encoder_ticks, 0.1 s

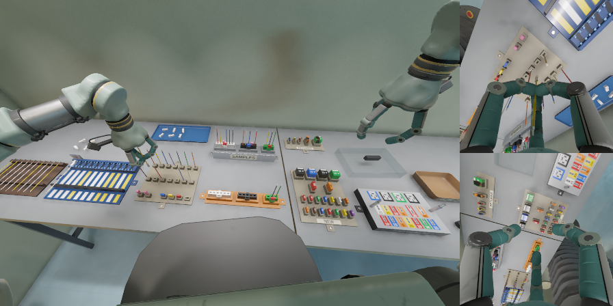R joints 138 70 -119 106 -117 128 10, 395 -426 289, 0 0 -100, -93 36 0, 58, tips 0 -37 146, 32 19 147, -32 18 147. L joints 90 49 -85 107 -128 116 78, 480 257 144, 0 0 -100, 52 85 1, 0, tips 0 5 132, 6 -3 133, -7 -4 132. Torso joints 316. Base. Camera 104 -8 569, 67 -6 -74, -9 -100 0
3615,2847,697,3254,720,3500,2158,58,0,-37,146,32,19,147,-32,18,147,3069,2609,1077,3262,593,3365,2930,0,0,5,132,6,-3,133,-7,-4,132,316,0,0,2048

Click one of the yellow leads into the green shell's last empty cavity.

3614,2847,697,3253,721,3500,2158,58,0,-37,146,32,19,147,-31,18,146,3121,2555,1094,3281,615,3427,2974,23,0,-14,114,-20,11,102,20,11,102,316,0,0,2048
